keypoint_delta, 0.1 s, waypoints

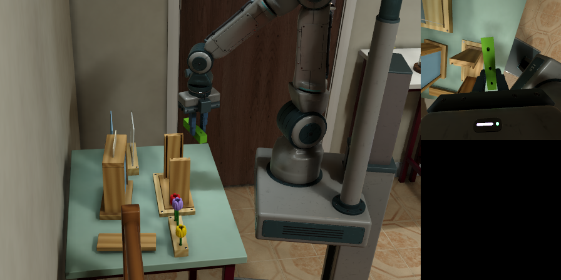R 2 809 1447, -1 100 1, 89 0 45, 22. Camera 993, 2 50 86, 100 -5 0

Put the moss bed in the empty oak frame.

R496462435503501505499501489
